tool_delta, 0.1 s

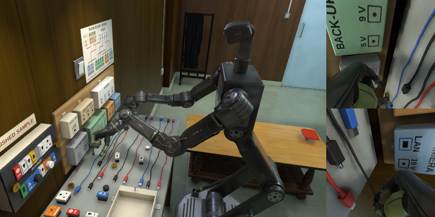R -185 758 1451, 14 68 72, -98 1 18, 2, tips 15 35 124, 16 59 125, 7 44 66, -10 42 58, -22 41 53. L -284 727 899, -13 66 -74, 98 1 -17, 12, tips 15 -28 125, 15 -66 125, 6 -44 74, -10 -40 66, -22 -39 60. Base. Camera 794, 2 46 89, 100 -5 0

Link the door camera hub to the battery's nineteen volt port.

R500500500500500500498t501507498i501493498m500500500r500500500l500500500 L504501502500500500501t500500500i500499500m500500500r500500500l500500500 B500500500
